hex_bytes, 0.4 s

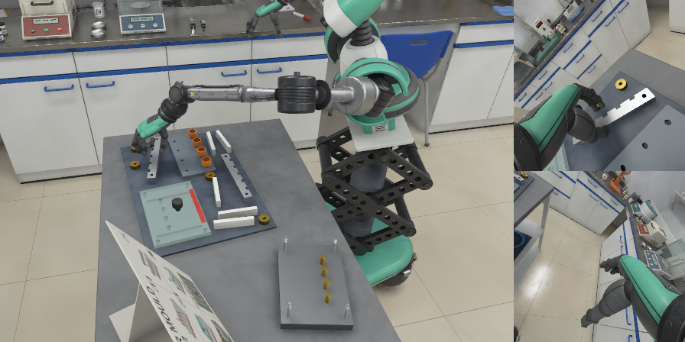R 47 638 1676, 0 100 0, -100 0 2, 96, tips 15 -12 123, 21 106 124, 4 106 125, -13 107 122, -28 104 102. L -294 788 1109, 0 100 0, 100 0 9, 36, tips 15 -22 125, 24 -72 125, 6 -73 125, -10 -40 66, -21 -39 59. Base. Camera 844, 2 61 79, 100 -3 0

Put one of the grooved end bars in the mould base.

8008008008008008000008008008008008008008008008008008008008008008008048058297EE8017E1A1A800800800800800800800800800800800800800800800800800800
